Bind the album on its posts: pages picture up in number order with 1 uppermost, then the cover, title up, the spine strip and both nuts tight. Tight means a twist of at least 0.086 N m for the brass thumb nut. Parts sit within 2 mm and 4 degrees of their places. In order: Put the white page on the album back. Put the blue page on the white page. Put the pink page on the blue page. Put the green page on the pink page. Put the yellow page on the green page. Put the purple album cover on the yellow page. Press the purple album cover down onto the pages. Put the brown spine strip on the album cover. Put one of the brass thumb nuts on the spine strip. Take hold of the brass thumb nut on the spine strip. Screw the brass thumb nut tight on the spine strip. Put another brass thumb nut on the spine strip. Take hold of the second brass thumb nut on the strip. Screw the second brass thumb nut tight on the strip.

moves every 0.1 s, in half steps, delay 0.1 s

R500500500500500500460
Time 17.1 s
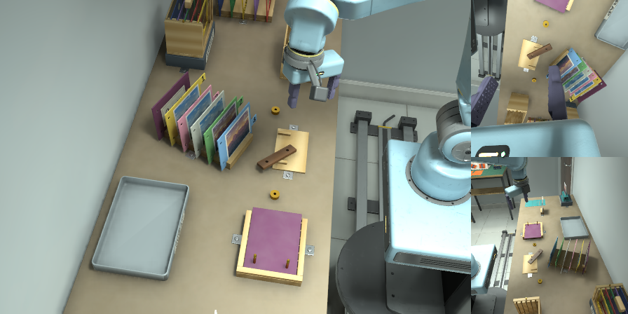C552 R534688430495599486410489459072e616626450

R498502502498502500460
R494508510494504499460
R488516519487508499460
R480524529481514498464
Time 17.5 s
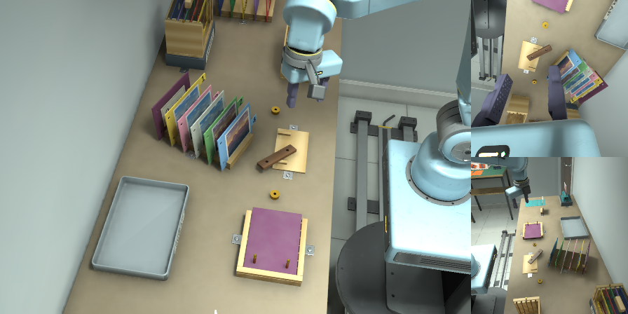C552 R533689431495598483409488461044e615626451

R477530534477516497500
R472536541472518496500
R471536543470520496500
R471536543471520498500
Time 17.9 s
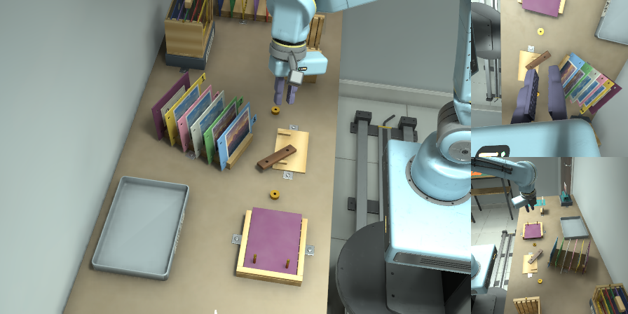C552 R527696439494594466404485476015e610628454

R471536543471520498500
R471536543470520496500
R469536544470520496500
R468534542471520498500
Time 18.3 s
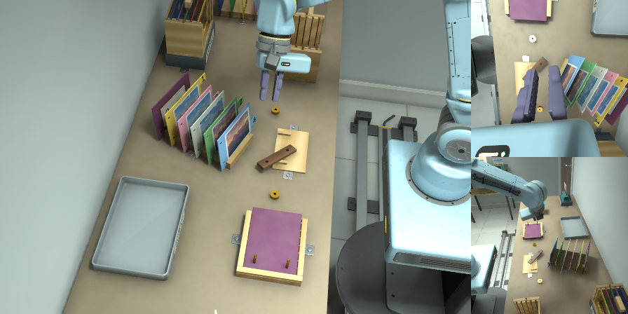C552 R521704449489584447401484495015e602631461

R470534542471518498500
R471534543470518496500
R469536546470520496500
R469536546470520496500
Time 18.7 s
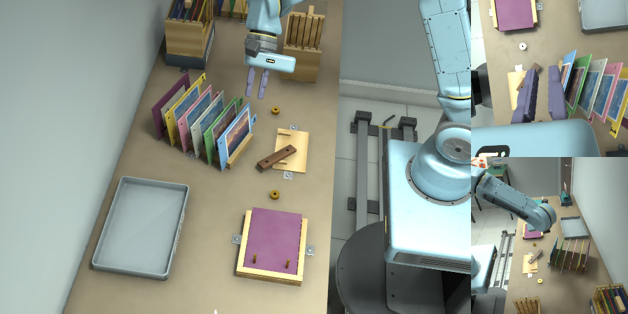C552 R514711458482570431402487512015e592636471

R469534546471520498500
R469534544471520498500
R471534543472520496500
R469534544470520496500
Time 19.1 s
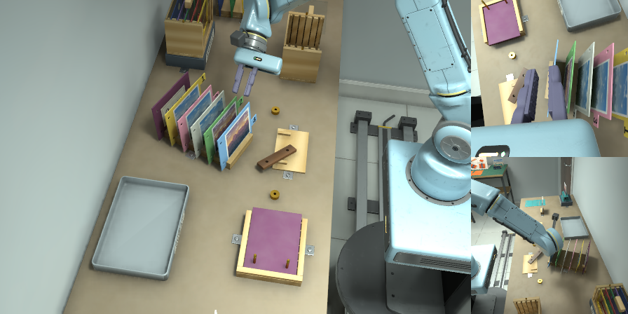C552 R507719468472554421405494529015e584644483

R469534546470520496500
R469534546470520496500
R469532544473520498500
R472530541475518499500
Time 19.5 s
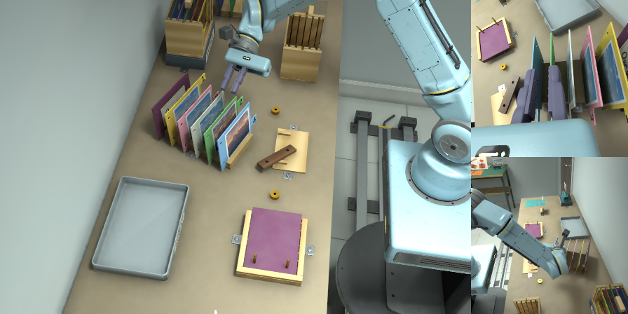C552 R500726479461537415410505543015e577654494

R478522532479514499500
R486514522487508499500
R492508510494504499500
hold
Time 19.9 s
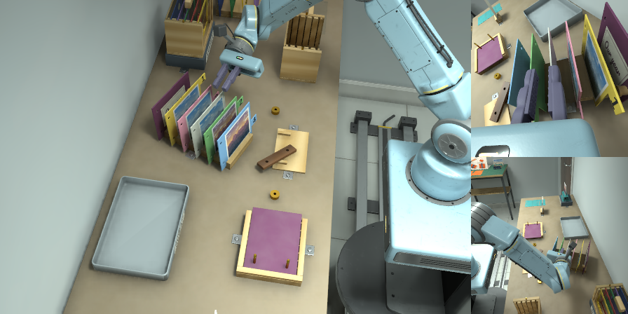C552 R496730485454526415414512550015e573663502

hold
R502502500
R502510500
R502522500
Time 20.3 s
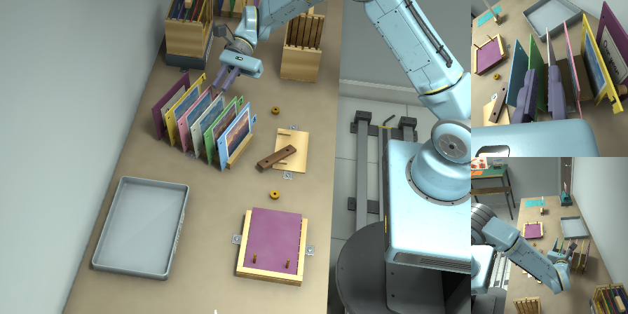C552 R496731485454526415414512550015e573663502

R503538497
R505548495
R507548494500502502500
R507542496501502504500
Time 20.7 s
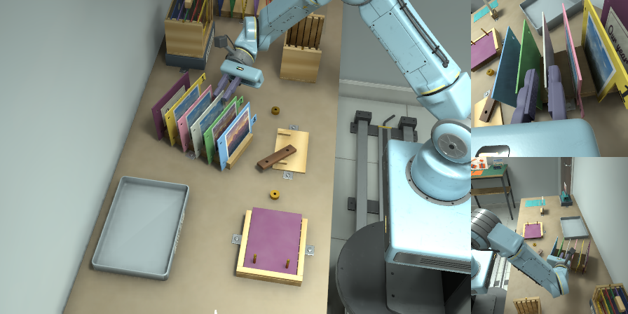C552 R496740484454526415414512550015e571667504

R509532496504500507500
R509520494506500509500
R509510494504500507500
R505506497503500503500
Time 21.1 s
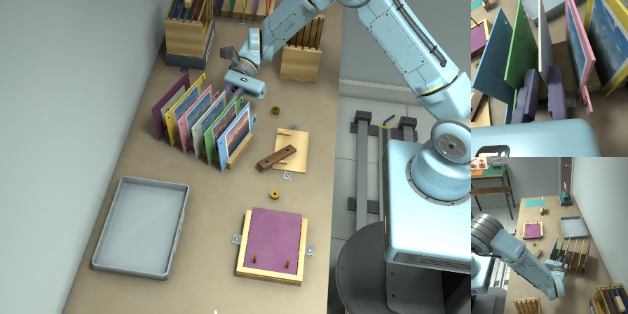C552 R498746483452525416414506551015e570670507

hold
hold
R500500500500500500485
hold
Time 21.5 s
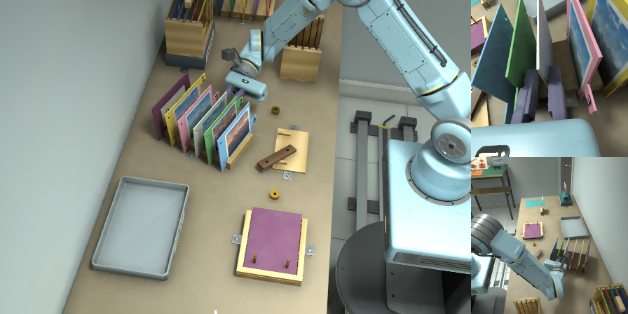C552 R499746483451525416414505551014e570670507

hold
hold
hold
hold
R500492500
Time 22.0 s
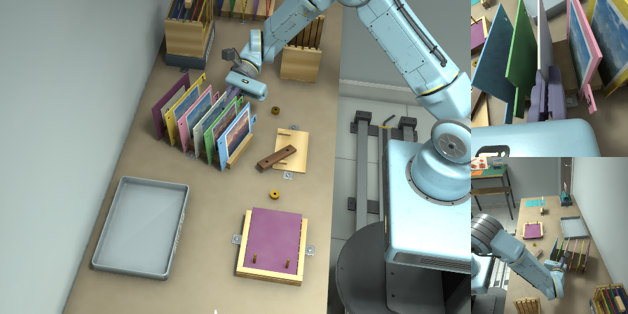C552 R499746483451525416414505551001e570670507

R498482500
R497462503
R495440503
R495418503
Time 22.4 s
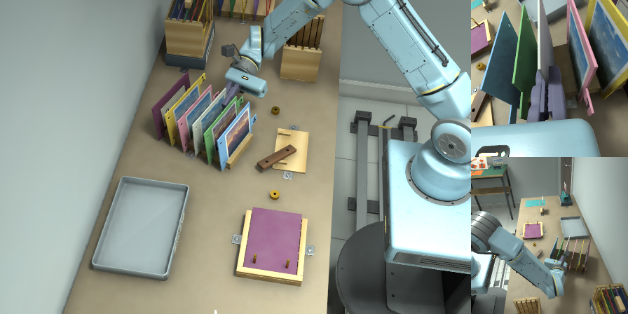C552 R498742483451525416414505551001e572667505

R494404501
R498406492499500494500
R504416481495498487500
R511434467493496479500
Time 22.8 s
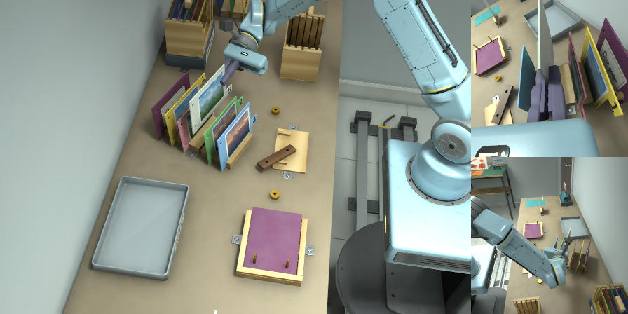C552 R498722483452526416414507551001e578656498

R518448453492496473500
R522464442491496469500
R523476439490496465500
R523484439490496463500
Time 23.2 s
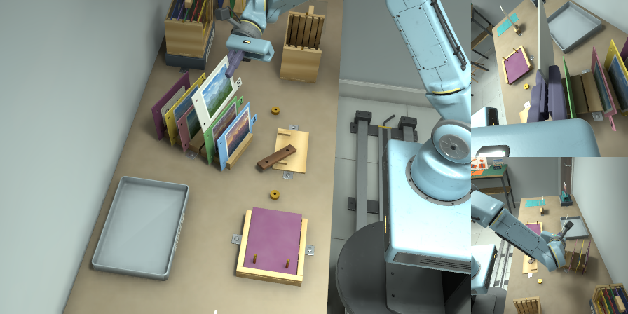C552 R501711473460530414416526548001e581648489

R525490439490496465500
R527494439492494465500
R526500441492494465500
R525506439490496463500
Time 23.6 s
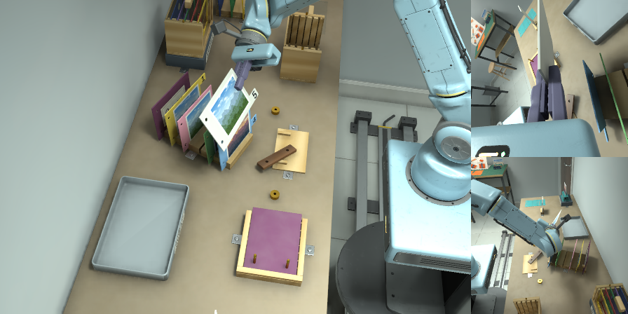C552 R507708459472534410425551543001e583644481

R525512439490496465500
R525518439490496465500
R525524439490496465500
R525530439490496465500
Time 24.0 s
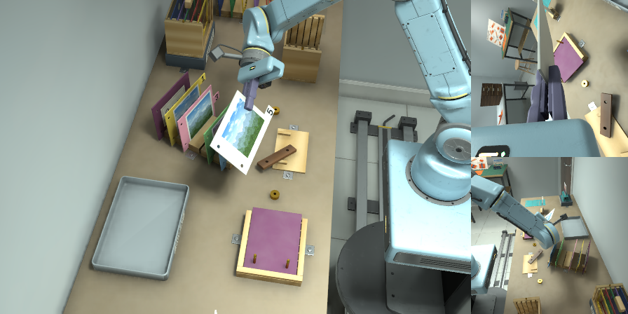C552 R513711446484533407442573536001e581643475

R525536439490494463500
R525540439490494463500
R523544439490496465500e467520491
R524552441490496465500
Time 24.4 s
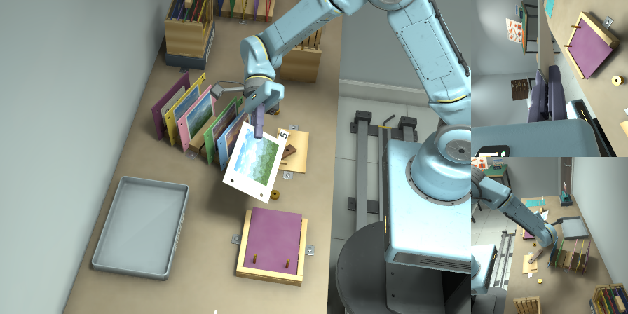C552 R518718432497529404463589528001e576646471

R526558441492496465500
R524564441493496467500
R523566446491496469500
R517564457492498473500
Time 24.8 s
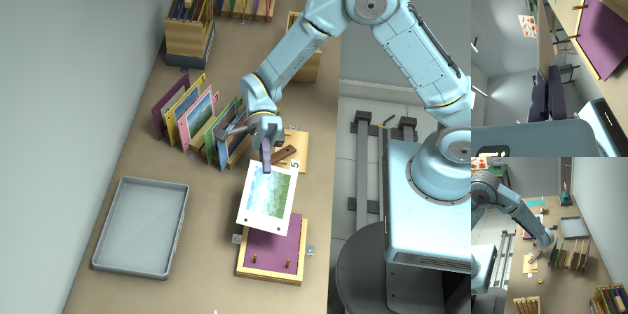C552 R524731419506522403487597521001e566653469

R513554468496498480500
R508536482498498490500
R505522493499500496500
R502510498
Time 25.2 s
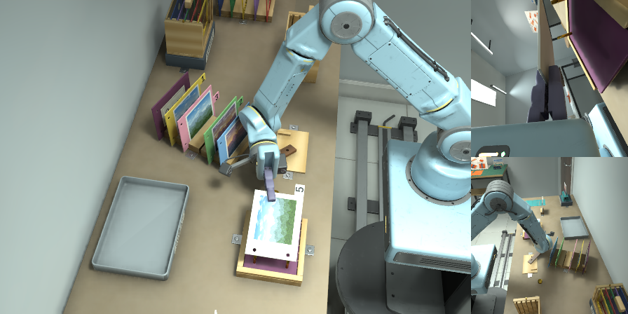C552 R527743411511516402502599517001e557662467

hold
hold
hold
hold
R500504500
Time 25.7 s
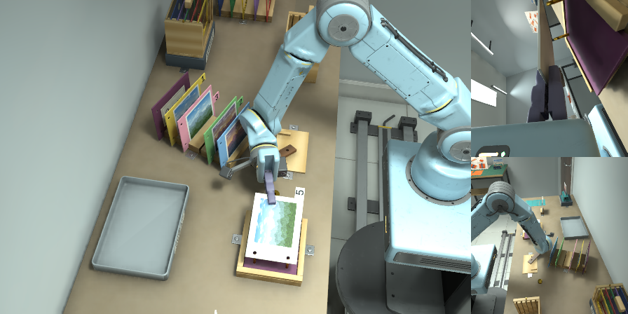C552 R527744411511516402502599517001e556663466

R500508500
R500512500
R502512500
R500512500502498502500
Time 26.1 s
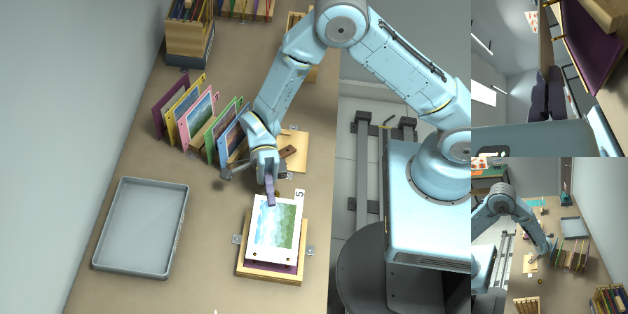C552 R527746411511516402502599516001e555664467

R500512500506498501500
R500512498508500498500
R500512498508500498500
R500512498508500498500
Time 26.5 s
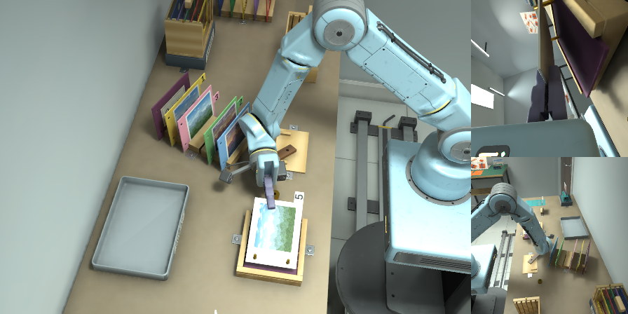C552 R527749411512520403503598521001e554665465

R500510498506500499500
R500506500504500501500
R500502500
hold
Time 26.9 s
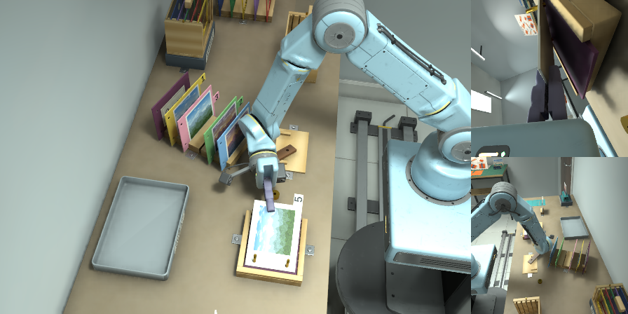C552 R527750411512524404503597525001e554664463

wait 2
R500500500500500498510
R500500500500500498509
R500500500500500500500
hold
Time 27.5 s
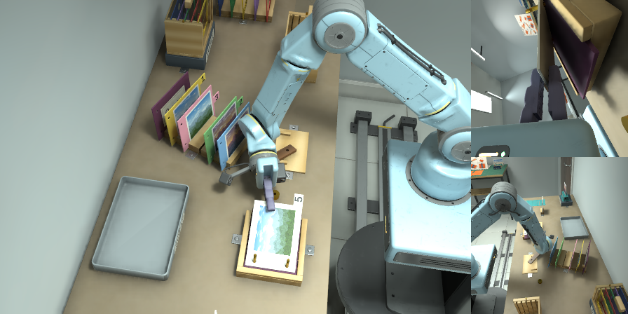C552 R527750411512524404504597525013e554664463

R500502502
R501504506502502500500
R503506512504504501500
R504508518506506501500
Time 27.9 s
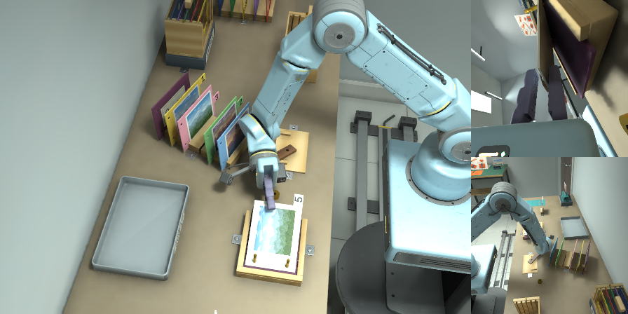C552 R527751411511525404504597525015e554664463

R503512524508510500500
R505514530511512502500
R506510534513512501500
R505506540516514500500
